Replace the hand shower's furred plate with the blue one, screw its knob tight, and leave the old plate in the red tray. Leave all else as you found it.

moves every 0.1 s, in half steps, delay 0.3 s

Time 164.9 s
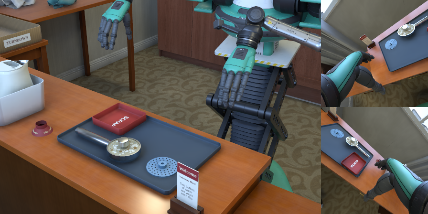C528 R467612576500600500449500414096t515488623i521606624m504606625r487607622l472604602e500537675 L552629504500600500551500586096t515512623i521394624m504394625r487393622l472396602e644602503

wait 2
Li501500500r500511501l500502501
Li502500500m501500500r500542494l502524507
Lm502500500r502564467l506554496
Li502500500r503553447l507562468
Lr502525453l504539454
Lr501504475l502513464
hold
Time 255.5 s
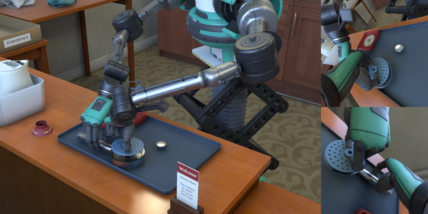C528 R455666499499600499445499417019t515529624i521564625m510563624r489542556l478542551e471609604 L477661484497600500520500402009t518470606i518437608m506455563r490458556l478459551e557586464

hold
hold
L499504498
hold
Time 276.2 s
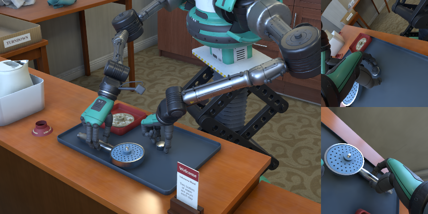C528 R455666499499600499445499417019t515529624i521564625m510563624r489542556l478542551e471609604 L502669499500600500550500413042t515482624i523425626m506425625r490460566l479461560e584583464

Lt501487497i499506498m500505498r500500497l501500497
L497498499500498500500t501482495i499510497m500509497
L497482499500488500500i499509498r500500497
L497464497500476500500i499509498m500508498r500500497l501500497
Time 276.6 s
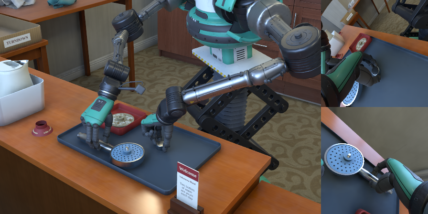C528 R455666499499600499445499417019t515529624i521564625m510563624r489542556l478542551e471609604 L502669499500600500550500413027t515474624i524432625m506432625r490460566l479461559e584583464

L497452497500466500500r500500497
L493450494500462500500r500500497
L487456490502460499500t502486496r500500497l500500498
L479466485502460499500
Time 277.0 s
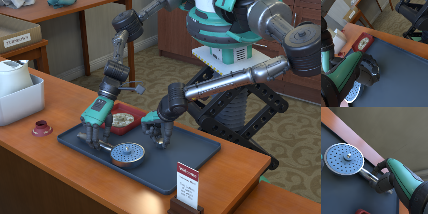C528 R455666499499600499445499417019t515529624i521564625m510563624r489542556l478542551e471609604 L502664499500600500559500419023t515471624i524433625m506433625r491460562l480461556e589581465

L469476478500460500500
L461484473500460500500r499499498l500499498
L454490467500460500500
L449494465500462500500
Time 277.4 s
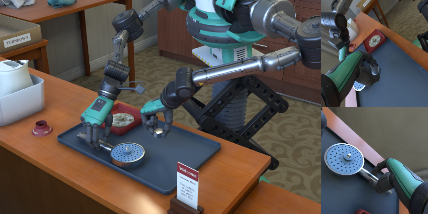C528 R455666499499600499445499417019t515529624i521564625m510563624r489542556l478542551e471609604 L498655497500600500581500442023t515472624i524433625m507434625r491461559l479461553e593578466

L449498465500462500500
L449500465500460500500r500498499l500499499
L452506466500460500500
L456510466500462500500
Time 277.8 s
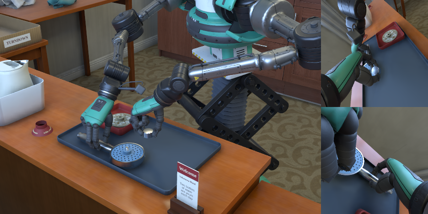C528 R455666499499600499445499417019t515529624i521564625m510563624r489542556l478542551e471609604 L489653490500600500594500465023t515472624i524433625m507434625r490460557l479460552e589580465

L465512473500466500500
L473510481500474500500e476502495
L482508488500482500500
L487506490500490500500
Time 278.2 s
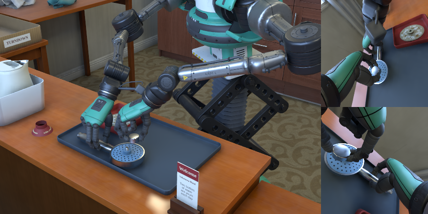C528 R455666499499600499445499417019t515529624i521564625m510563624r489542556l478542551e471609604 L481654485500600501599500488023t515472624i524433625m507434625r490458556l478459551e583582464

L494506496500494500500
L497504497
L497502499
hold
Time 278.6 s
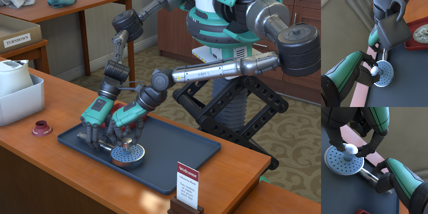C528 R455666499499600499445499417019t515529624i521564625m510563624r489542556l478542551e471609604 L478656482500600501600500500023t515472624i524433625m507434625r490458556l478459551e581582463

hold
L497508499
L498514501
L499518503
L498516501
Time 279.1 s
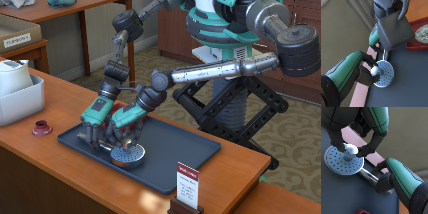C528 R455666499499600499445499417019t515529624i521564625m510563624r489542556l478542551e471609604 L478656483500600500600500500023t515472624i524433625m507434625r490458556l478459551e580582463

hold
hold
hold
L497504497499512498500
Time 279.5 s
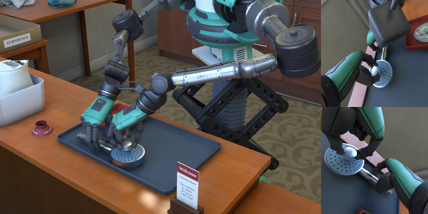C528 R455666499499600499445499417019t515529624i521564625m510563624r489542556l478542551e471609604 L478658483499600500600501500023t515473624i524434625m506434625r490458556l478459551e580583463

L497502499499526498500
L497504499499546498500
L497504499501560497500
L497504499501572497500
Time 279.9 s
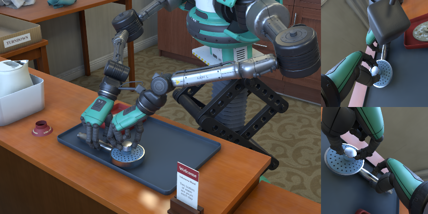C528 R455666499499600499445499417019t515529624i521564625m510563624r489542556l478542551e471609604 L478658483500600500600500492023t516473624i524434625m506435625r490458556l478459551e580583463

L497504499502578499500
L497502499500584500500
L497502499500594500500
L496502500502604499500t500484496r500499499l500499500
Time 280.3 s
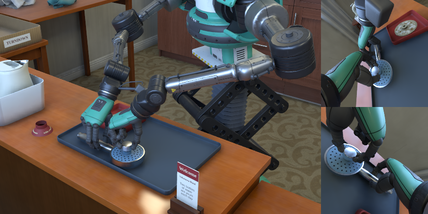C528 R455666499499600499445499417019t515529624i521564625m510563624r489542556l478542551e471609604 L478658483501600500586499449023t516473624i523434625m506435625r490458556l478459551e575584463

L496502500502608499500e408518507
L496502500499608498500
L496502502499608498500
L496502502499608498500e403510527
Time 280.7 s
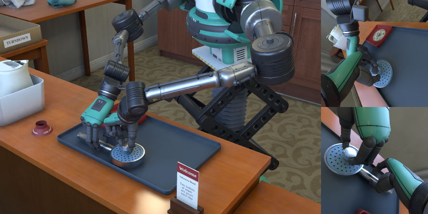C528 R455666499499600499445499417019t515529624i521564625m510563624r489542556l478542551e471609604 L478658483500600500525500403023t516473624i523434625m506435625r490457556l478458551e561588463

L496502502499608498500
L496502500499610498500
L496502502499608498500e428496531
L496502502497608499500
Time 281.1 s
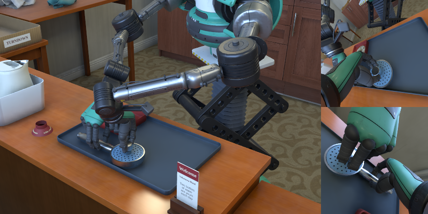C528 R455666499499600499445499417019t515529624i521564625m510563624r489542556l478542551e471609604 L477658483500600500461500408023t516473624i523434625m506435625r490457556l478458551e543590468

L497502499497608499500
L497504499500608500500e468486517
R499524503 L497504499500608500500t498484495i499507498m499505498e476472510
L497502499498594501500
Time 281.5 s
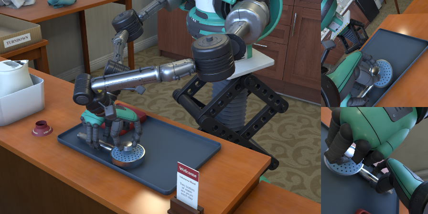C528 R455666499499600499445499417019t515529624i521564625m510563624r489542556l478542551e471609604 L478658483500600500409500459023t517473624i524434625m507435625r490457556l478458551e531589473

L497502499497556499500
hold
hold
L497500499499492503500t498488497i499507498m500505498
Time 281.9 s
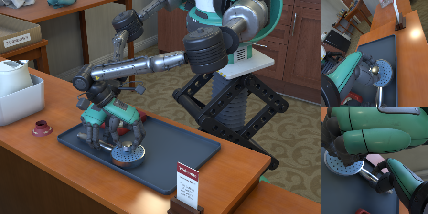C528 R456666499499600499445499417019t515529624i521564625m510563624r489542556l478542551e471609604 L478659484501600500402501518023t516472624i524433625m506435625r490457556l478458551e528585475

L497498499499478503500t499495499i500503499m500502499
L497496497498442501500t500501500i500499500m500499500
L497498497498408501500t501501500e507508497
L496500495498388501500t501501500i499498500m500498500
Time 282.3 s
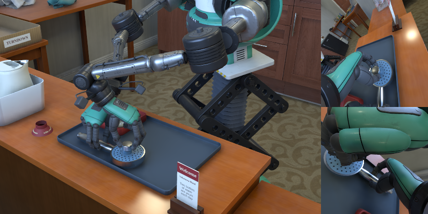C528 R456666499499600499445499417019t515529624i521564625m510563624r489542556l478542551e471609604 L478658484501600500400501509024t515473624i524433625m506434625r490457556l478458551e529586475

L498500494501384502500t501501500i500498500m500498500
R499524503502500499500 L498504494501382502500t501504500i500496500m500495500r500500501e549508472
L500504494500382500500t500506500i500495500m500494500r500501502l500501501
L498502494500384500500t500507500i500497500r500502506l501502505
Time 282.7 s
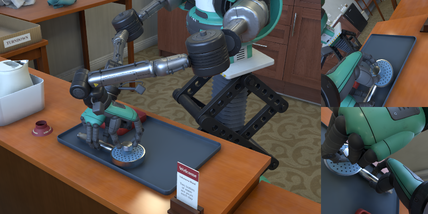C528 R456666499499600499445499417019t515529624i521564625m510563624r489542556l478542551e471608604 L477658484500600500422500438029t516475624i524430625m506432625r490457556l478458551e532588473

L500502494500384500500t499503500r500501504l500502504
L500502494498382501500m501499500r500501506l501502506e602488469
L500502496499382503500r500501504
L498500496499382503500r500501505l501500504
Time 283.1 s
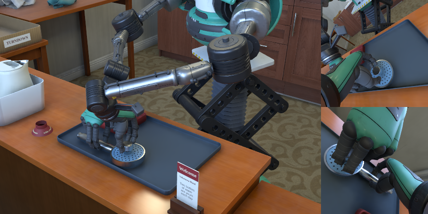C528 R456666499499600499445499416019t515529624i521564625m510563624r489542556l478542551e471609604 L477658483501600500481500402040t515481624i524426625m506426625r490459560l478460554e547589466

L501502497499386503500r500500502l500500502
L501502497499396503500r500500502
L501504497499406503500
L499502498499412503500
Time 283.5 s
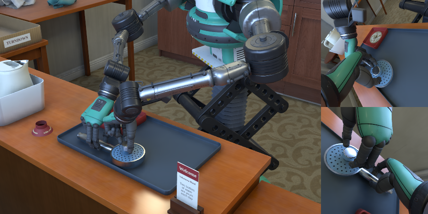C528 R456666499499600499445499416019t515529624i521564625m510563624r489542556l478542551e471609604 L478658483501600499565499424040t515481624i524426625m507426625r490460565l479461559e567585463

L497500499501418502500
L498500501501424502500
L497502499501434502500
L497502499501458502500
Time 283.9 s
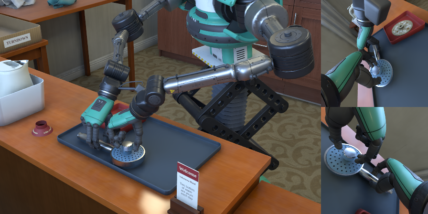C528 R456666499499600499445499416019t515529624i521564625m510563624r489542556l478542551e471609604 L478658483501600500597499474040t515481624i524426625m507426625r490460566l478461559e578583463

hold
L498502496
hold
Lt500499500i500501500m500501500
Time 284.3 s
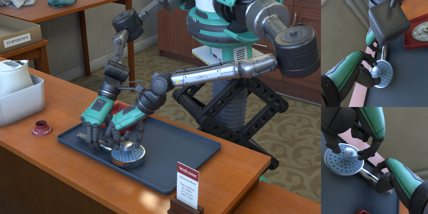C528 R456666499499600499445499416019t515529624i521564625m510563624r489542556l478542551e471609604 L478658483500600500600500498040t515481624i524426625m507426625r490460566l478461559e580583463

L497502499499502498500t500493500i500507500m500506500
L500502500499504498500t500492500i500508500m500508500
L500502500500508500500t500495499i500503499m500502499r500500499
L499502498500512500500t500499500i500502500m500502500r499500500
L499504498502530499500t500498500i500502500
L497502499501554497500t500492498i499506499m500505499r500500498l500499499
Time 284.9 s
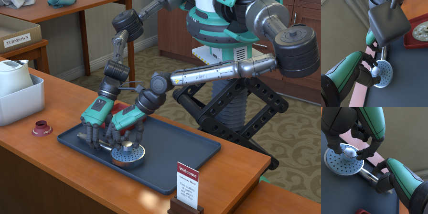C528 R456666499499600499445499416019t515529624i521564625m510563624r489542556l478542551e471609604 L478658483501600500600499496028t515475624i524432626m507432625r490460566l478461559e580583463

L497502497502570499500t501485497i499509498m499508498r500500497l501500497e477496496
L497502499500580500500t501484495i499510497m499508497l501499497
L497500499500588500500t501485496m500508498r500500497
L496500500502596499500t501485496i499510498r500500497l501499498
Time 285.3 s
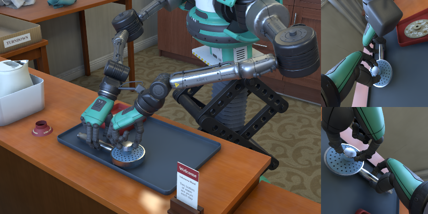C528 R456666499499600499445499416019t515529624i521564625m510563624r489542556l478542551e471609604 L478658483501600500596499471026t515473624i524433625m507433625r490460565l478461559e577583463

L496500500502604499500l500500498
L496500502502612499500i498509498r500500497l500500498
L496500502502616499500e398514514
L496500502502618499500r500499497l500499498
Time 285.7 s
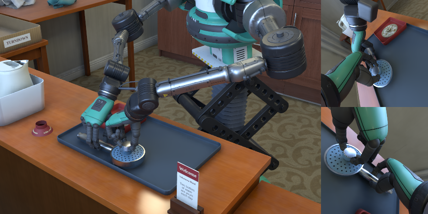C528 R456666499499600499445499416019t515529624i521564625m510563624r489542556l478542551e471609604 L478658483501600499553499415024t515473624i524434625m507434625r490460561l479460555e566585463

L496500502500618500500
L496500502499618498500e406502534
L496500502499618498500r500499498l500499498
L496500502497618499500
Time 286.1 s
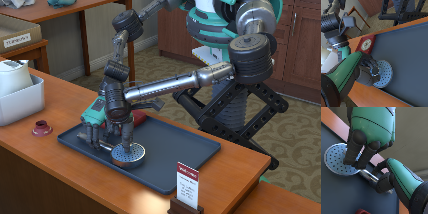C528 R456666499499600499445499416019t515529624i521564625m510563624r489542556l478542551e471609604 L478658483500600500476500403024t516473624i524434625m507435625r490459558l478459553e546588466

L498500501498616501500t499483495m499505498r500499499e444490527
L498498501497616499500
L498498501497618499500r499498499
L498500501497608499500e485482506
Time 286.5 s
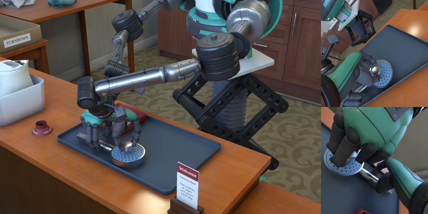C528 R456666499499600499445499416019t515529624i521564625m510563624r489542556l478542551e471609604 L478658484500600501413500450024t517473624i524434625m506435625r490459556l478458551e532588473

L497498499500568500500
L497498499500528500500
Lt498484496
hold
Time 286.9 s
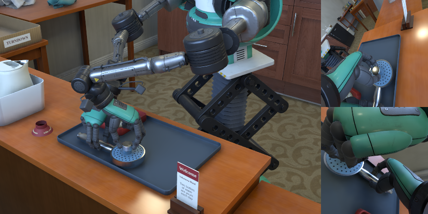C528 R456666499499600499445499416019t515529624i521564625m510563624r489542556l478542551e471609604 L478658484501600500401501517024t516473624i524433626m506435625r489457556l478458551e528585475

Lt498485496
L497498499499496503500t500493498i500504499m500503499
L497498499499488503500t501500500i500499500m500501500
L497498499498458501500t501501500m500499500
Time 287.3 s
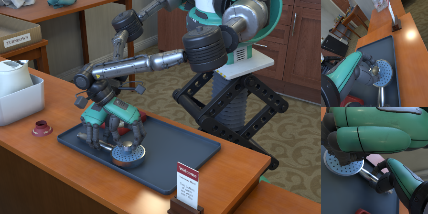C528 R456666499499600499445499416019t515529624i521564625m510563624r489542556l478542551e471609604 L478658484501600500402501519023t515472624i524433626m506435625r489457556l478458551e528585475

L497500497500420500500t501502500i499498500m500499500
L497502497500394500500t500502500i500498500m500498500e519514492
L498504496500384500500t500503500i500497500m500497500
L498502496500384500500t500506500i500495500m500493500r500501502l500501501
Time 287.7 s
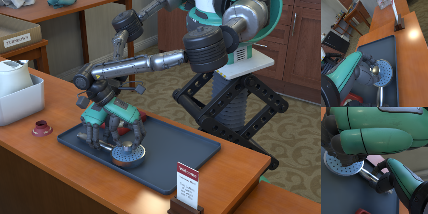C528 R456666499499600499445499416019t515529624i521564625m510563624r489542556l478542551e471609604 L478658484501600500400501500027t516475624i524431626m506434626r489457556l478458551e529586474

L498504494501384502500t500505500r500502506l501502505e561504469
L498504494501384502500r500502505l501502504
L500502494501384502500r500501507l501501506
L500502496500384500500t499500500m501499500r500501505e599492468
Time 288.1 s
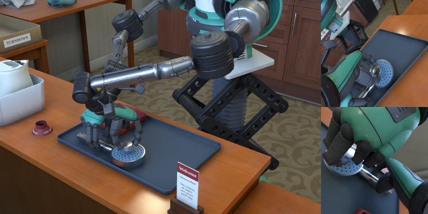C528 R456666499499600499445499416019t515529624i521564625m510563624r489542556l478542551e471609604 L477658484501600500430500429036t516479624i524427626m506429626r490458557l478459551e537588470

L500502496500384500500r500501504l500500504
L501504497501382502500r500500502
L501504497499382503500
L501502497499390503500
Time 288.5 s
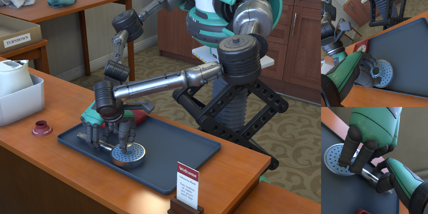C528 R456666499499600499445499416019t515529624i521564625m510563624r489542556l478542551e471609604 L477658483501600499513499401040t515481624i524425626m506426626r490460565l478460558e555587464

L499502498499404503500
L500504500499412503500
L500504500500418500500
L500502500500422500500
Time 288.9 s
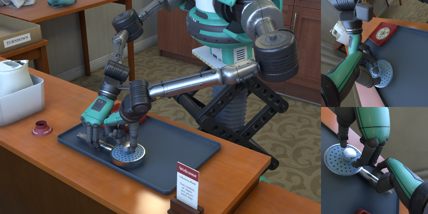C528 R456666499499600499445499416019t515529624i521564625m510563624r489542556l478542551e471609604 L478658483501600500573499432040t515481624i524425626m507425626r490459566l478460559e573584463

L497500499501426502500
L497500499499448503500
L497500499501474502500
hold
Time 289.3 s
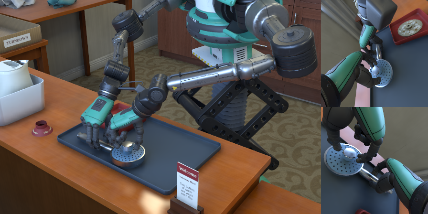C528 R456666499499600499445499416019t515529624i521564625m510563624r489542556l478542551e471609604 L478658483501600500599499487040t515481624i524425626m507425626r490459566l478460559e579583463

hold
L498502496500502500500t500498500i500503500m500502500
L498502496500506500500t500492500i500509500m500508500
L498502496500510500500t500498500i500503500m500503500
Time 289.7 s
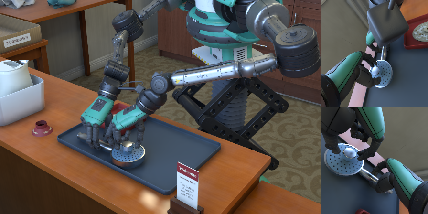C528 R456666499499600499445499416019t515529624i521564625m510563624r489542556l478542551e471609604 L478658483500600500600500498040t515481624i524425626m507425626r490459566l478460559e580583463

L497502499499516498500t501493499i500504499m500503499r500500499l501500499
L497504499499538498500t500499500i500504500m500503500r500500501l501501500e490492497
L497504499501560497500t500496500i500506500m500505500
L497502497502574499500t500502500i500500499m500502500r500500501
